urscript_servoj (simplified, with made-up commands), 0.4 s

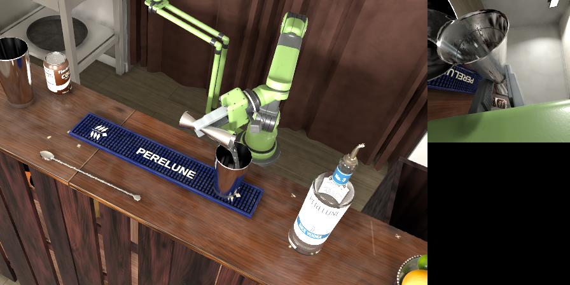R joints -19 -14 113 -87 55 -28, 401 -35 185, 83 -45 -32, 35 -2 94, 24. Camera 1034 332 952, -61 -30 -74, -56 82 13
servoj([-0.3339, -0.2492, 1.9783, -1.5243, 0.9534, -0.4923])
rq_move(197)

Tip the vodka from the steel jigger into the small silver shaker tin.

servoj([-0.4495, -0.2221, 2.0128, -1.8638, 1.1575, -0.5513])
rq_move(231)
